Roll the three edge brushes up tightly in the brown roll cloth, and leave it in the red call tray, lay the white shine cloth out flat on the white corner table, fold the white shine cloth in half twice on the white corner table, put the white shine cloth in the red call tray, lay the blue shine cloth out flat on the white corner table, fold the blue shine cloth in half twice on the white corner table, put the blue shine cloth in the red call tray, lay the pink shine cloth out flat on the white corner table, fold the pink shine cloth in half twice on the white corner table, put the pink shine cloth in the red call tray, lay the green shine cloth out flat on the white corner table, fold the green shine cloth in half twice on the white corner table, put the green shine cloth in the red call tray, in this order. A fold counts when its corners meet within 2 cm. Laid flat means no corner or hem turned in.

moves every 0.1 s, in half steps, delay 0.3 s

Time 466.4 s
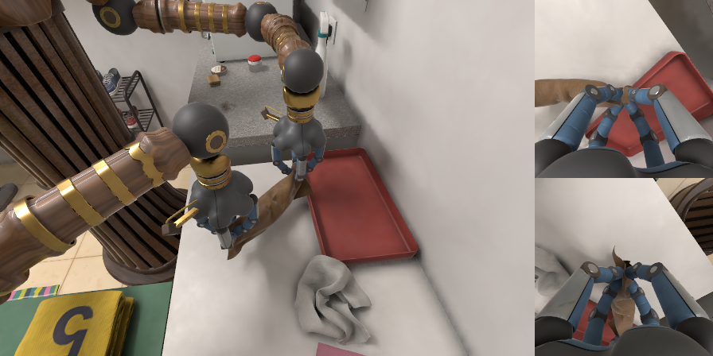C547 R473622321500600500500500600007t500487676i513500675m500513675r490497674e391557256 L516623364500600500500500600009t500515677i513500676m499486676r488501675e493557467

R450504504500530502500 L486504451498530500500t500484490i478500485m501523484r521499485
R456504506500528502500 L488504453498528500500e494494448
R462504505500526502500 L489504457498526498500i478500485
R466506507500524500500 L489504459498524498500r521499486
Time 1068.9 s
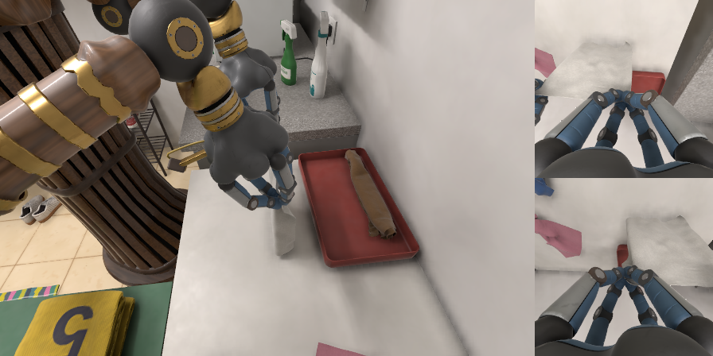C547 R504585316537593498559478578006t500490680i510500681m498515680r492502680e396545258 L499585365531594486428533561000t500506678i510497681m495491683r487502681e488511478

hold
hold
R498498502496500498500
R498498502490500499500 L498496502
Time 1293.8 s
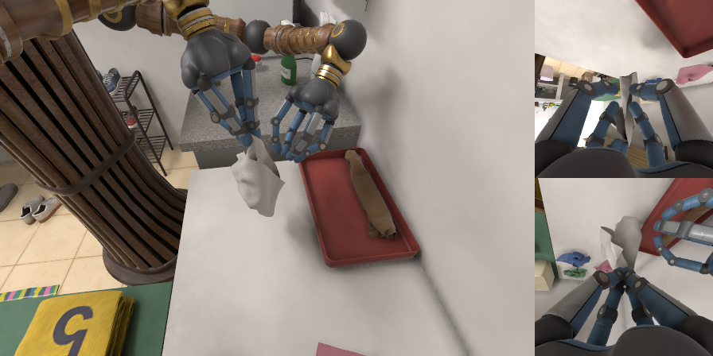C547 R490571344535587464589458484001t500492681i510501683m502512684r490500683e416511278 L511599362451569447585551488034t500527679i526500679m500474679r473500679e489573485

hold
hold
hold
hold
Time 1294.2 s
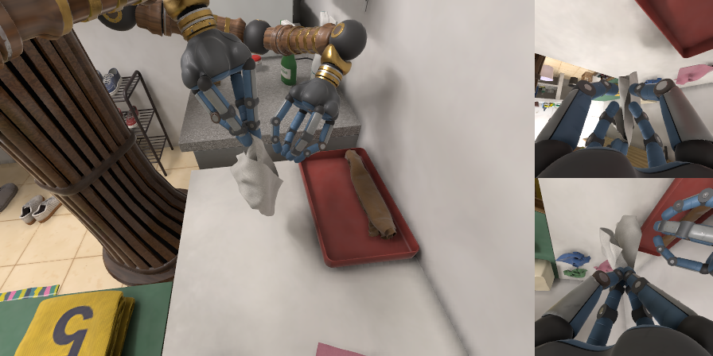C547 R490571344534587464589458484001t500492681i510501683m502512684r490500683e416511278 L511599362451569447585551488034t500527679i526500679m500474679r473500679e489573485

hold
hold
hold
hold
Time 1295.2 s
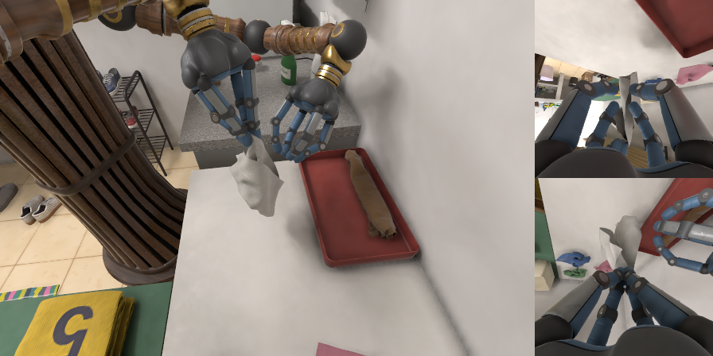C547 R490571344534587464589458484001t500492681i510501683m502512684r490500683e416511278 L511599362451569447585551488034t500527679i526500679m500474679r473500679e489573485

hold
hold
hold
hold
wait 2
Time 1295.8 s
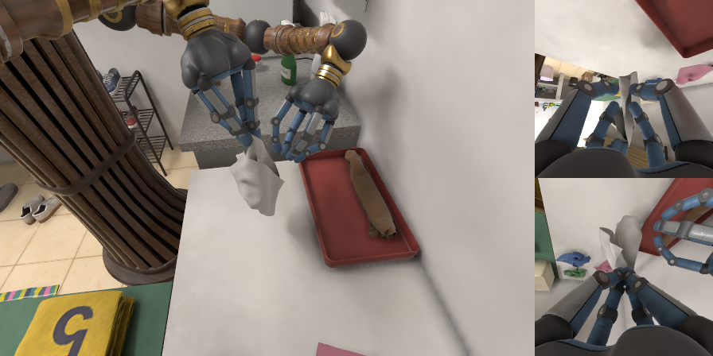C547 R490571344534587464589458484001t500492681i510501683m502512684r490500683e416511278 L511599362451569447585551488034t500527679i526500679m500474679r473500679e489573485

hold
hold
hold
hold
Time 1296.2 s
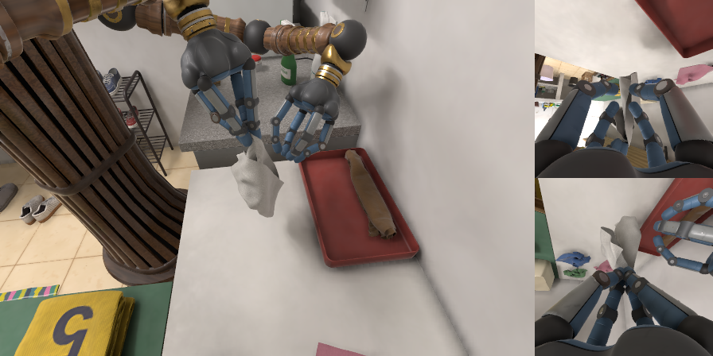C547 R490571344534587464589458484001t500492681i510501683m502512684r490500683e416511278 L511599362451569447585551488034t500527679i526500679m500474679r473500679e489573485

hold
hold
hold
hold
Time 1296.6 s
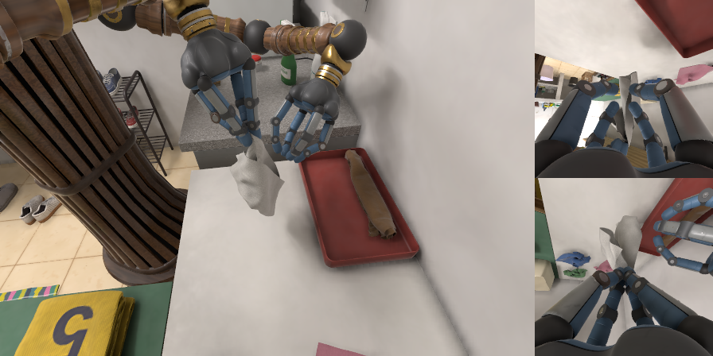C547 R490571344534587464589458484001t500492681i510501683m502512685r490500683e416511278 L511599362451569447585551488034t500527679i526500679m500474679r473500679e489573485

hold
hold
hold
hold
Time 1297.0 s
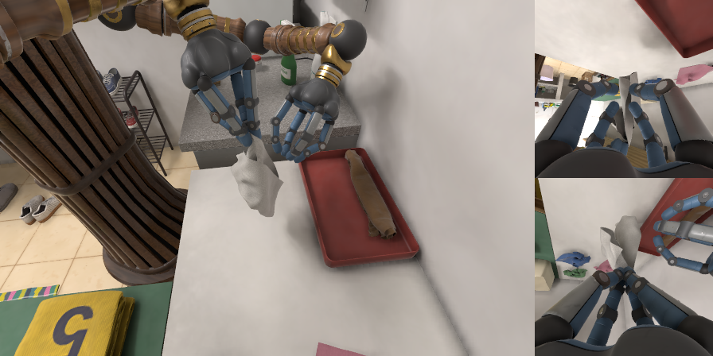C547 R490571344534587464589458484001t500492681i510501683m502512685r490500683e416511278 L511599362451569447585551488034t500527679i526500679m500474679r473500679e489573485

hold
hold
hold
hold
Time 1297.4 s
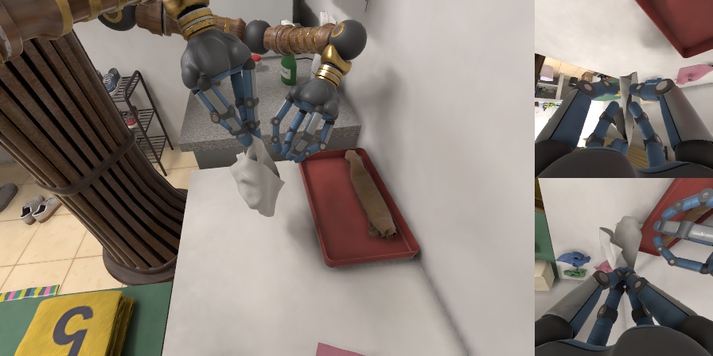C547 R490571344534587464589458484001t500492681i510501683m502512685r490500683e416511278 L511599362451569447585551488034t500527679i526500679m500474679r473500679e489573485

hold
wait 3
L498504498496498500500t500497500i497500500m500503500r503500500
L498510494494498502500t500496498i494500497m500506497r505500497
L499518490492498503500t500498500i498500500m500502500r502500500
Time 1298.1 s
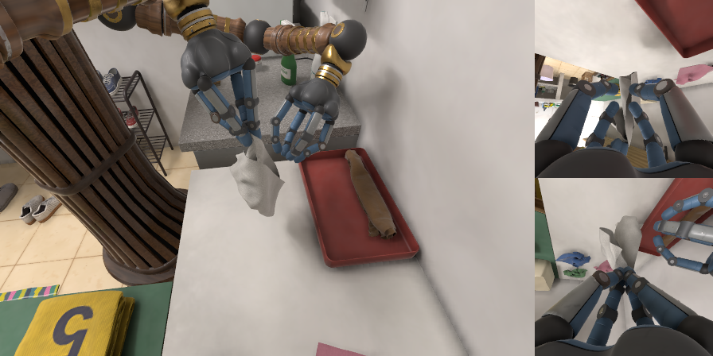C547 R490571344534587464589458484001t500492681i510501683m502512685r490500683e416511278 L511599362451569447585551488034t500527679i526500679m500474679r473500679e489573485

L499520488490498503500t500497499i495500498m500505498r505500498
L499524488488498503500t500493497i489500495m500511495r511500495
L499524486488498503500t500501500i499500500m500501500r500500501
L499522486490498503500t500503501i505500502m500495502
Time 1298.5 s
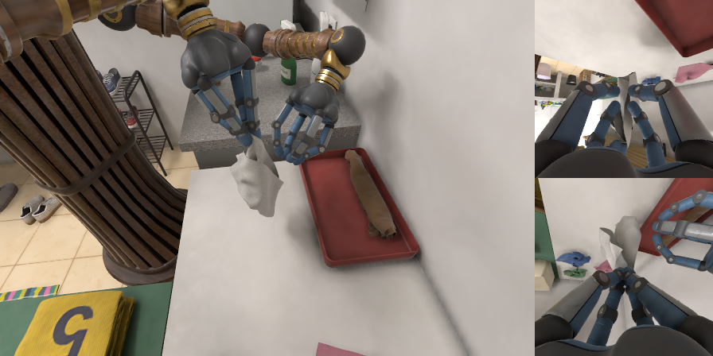C547 R490571344534587464589458484001t500492681i510501683m502512685r490500683e416511278 L511602360451566443585552487027t500524678i523500678m500477678r476500678e487578484

L499518486492498503500t500503503i507500504m500493504r495500504
L497514486494498500500t500499500i499500500m500501500r501500500
L493512487496500500500t500499501i501500501m500499501r500500501e497508490
L489514485498500500500r499500500e499504490
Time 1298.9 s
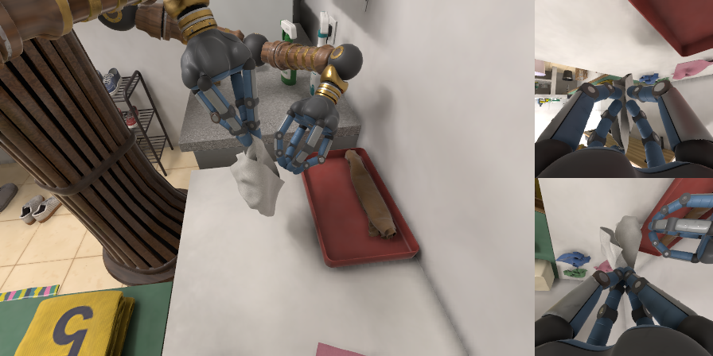C547 R490571344534587464589458484001t500492681i510501683m502512685r490500683e416511278 L512607357450560437583553484025t500523678i521500678m500479677r478500678e485585483

L487514485498498500500m500498501
L485512485r499500500
L483510485498500500500
L485508487
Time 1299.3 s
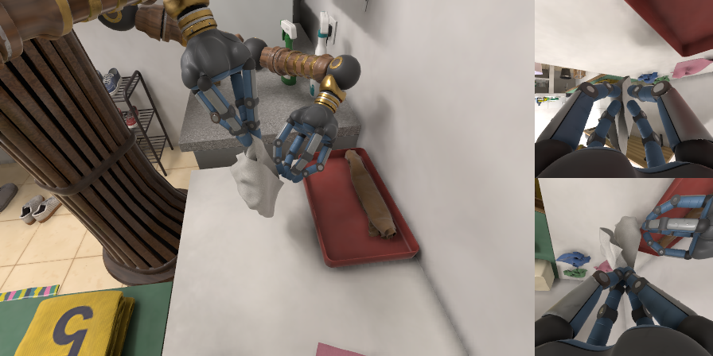C547 R490571344534587464589458484001t500492681i510501683m502512685r490500683e416511278 L510611353450558435583553483026t500523679i522500679m500478679r478500679e484587482

L487508489498500500500
L489506493
L490502495
hold
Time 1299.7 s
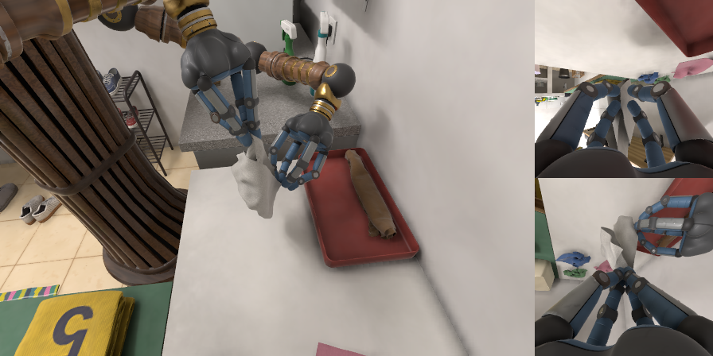C547 R490571344534587464589458484001t500492681i510501683m502512685r490500683e416511278 L508613350450557434583553482026t500523679i523500679m500477679r477500679e483590481

hold
Lt500496500i497500500m500503500r503500500
Lt500494500i495500500m500505500r505500500
Lt500494500i494500500
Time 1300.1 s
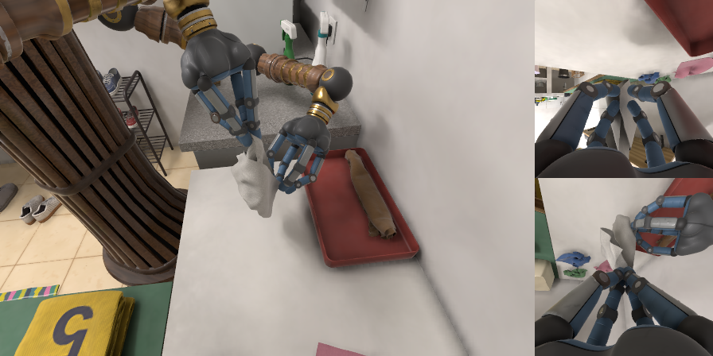C547 R490571344534587464589458484001t500492681i510501683m502512685r490500683e416511278 L506614349450556434583553482026t500523679i523500679m500477679r477500679e483590480

Lt500494500i494500500m500505500r505500500
Lt500494500i494500500m500505500r505500500
Lt500494500i494500500m500505500r505500500
Lt500494500i494500500m500506500r506500500
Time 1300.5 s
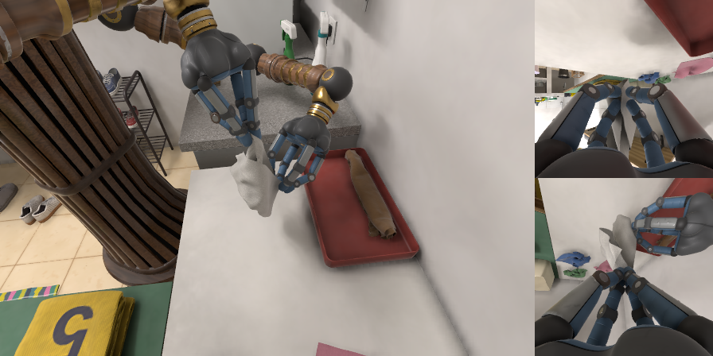C547 R490571344534587464589458484001t500492681i510501683m502512685r490500683e416511278 L506614349450556434583553482016t500517679i518500679m500482679r481500679e483590481

Lt500493499i493501499m500506500r506500500
Lt500492498i492501498m500506499r506500499
Lt500491499i490501500m500508499r508500499
Li496501498m499510500r510500500
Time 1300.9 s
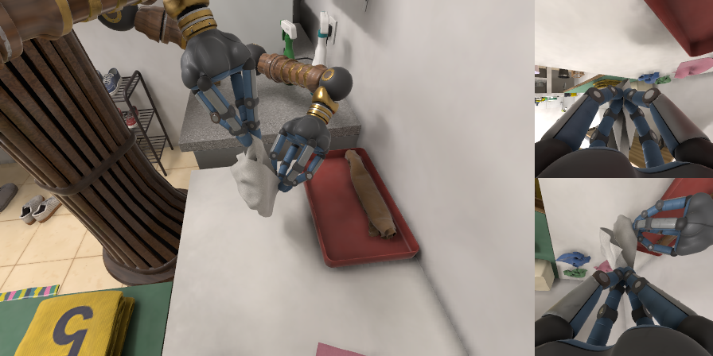C547 R490571344534587464589458484001t500492681i510501683m502512685r490500683e416511278 L506614349450556434583553482005t500511681i513499681m500486680r486500680e483590481

Lt500496497m499504498r511500499
Lt500490495i487502494m499512494r515500495
Lt500482491i473502488m499524485r523499484
Lt500474486i463502480m499535478r533499475
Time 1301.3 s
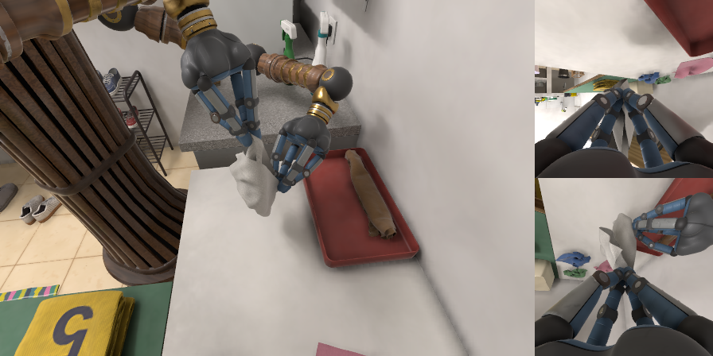C547 R490571344534587464589458484001t500492681i510501683m502512685r490500683e416511278 L506614349450556434583553482002t500509683i513498683m501488684r487501684e483590481

Lt500471483i460502474m499538474r537499471
Li460502474r537500473
L498498502r536500473
hold
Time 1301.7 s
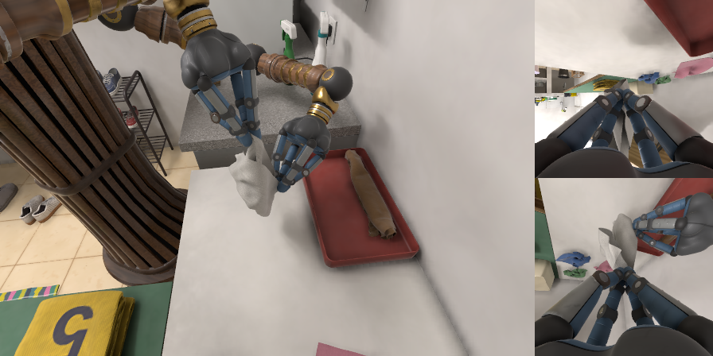C547 R490571344534587464589458484001t500492681i510501683m502512685r490500683e416511278 L506614349450556434583553482000t500508682i511498684m501489682r489500683e483590481

L500498502
hold
hold
L498496502
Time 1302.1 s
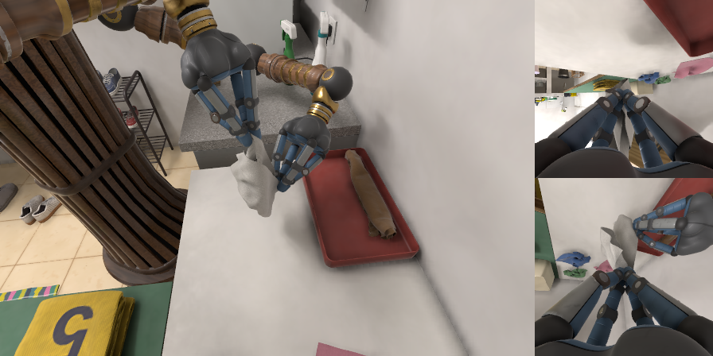C547 R490571344534587464589458484001t500492681i510501683m502512685r490500683e416511278 L507614349450556434583553482000t500507682i510498684m500489682r489500682e483590481

hold
hold
hold
hold
hold
